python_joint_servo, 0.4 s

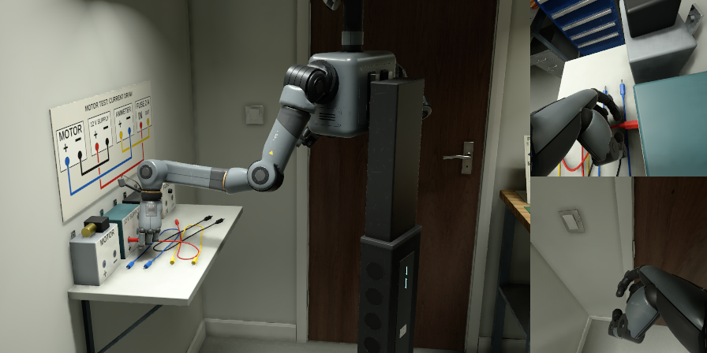R joints -15 62 -28 133 -6 -69 143, 472 -297 1112, 55 33 -76, 37 -92 -14, 11, tips 18 27 108, 26 65 109, 6 44 75, -13 40 67. L joints 7 20 18 80 4 -95 129, 454 543 965, 43 -14 -89, 73 -53 43, 8, tips 16 -29 109, 26 -64 109, 6 -44 73, -13 -40 64. Torso joints 899. Base. Camera -853 1541 1611, 61 -75 -27, -78 -63 -1
right.servo_j([-0.262, 1.083, -0.493, 2.324, -0.103, -1.211, 2.500])
right.gripper.move(0.011)
right.move_thumb(0.018, 0.027, 0.108)
right.move_index(0.026, 0.065, 0.109)
right.move_middle(0.006, 0.044, 0.075)
right.move_ring(-0.013, 0.040, 0.067)
left.servo_j([0.126, 0.349, 0.318, 1.392, 0.062, -1.650, 2.255])
left.gripper.move(0.008)
left.move_thumb(0.016, -0.029, 0.109)
left.move_index(0.026, -0.064, 0.109)
left.move_middle(0.006, -0.044, 0.073)
left.move_ring(-0.013, -0.040, 0.064)
torso.move(0.899)
base.move(0.000, 0.000, 0.000)

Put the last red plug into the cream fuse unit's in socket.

right.servo_j([-0.261, 1.083, -0.492, 2.322, -0.100, -1.210, 2.498])
right.move_thumb(0.017, 0.027, 0.108)
right.move_index(0.025, 0.066, 0.109)
left.servo_j([0.015, 0.295, 0.348, 1.599, 0.043, -1.738, 2.232])
left.gripper.move(0.011)
left.move_thumb(0.017, -0.027, 0.108)
left.move_index(0.026, -0.066, 0.108)
left.move_middle(0.006, -0.044, 0.075)
left.move_ring(-0.013, -0.040, 0.066)
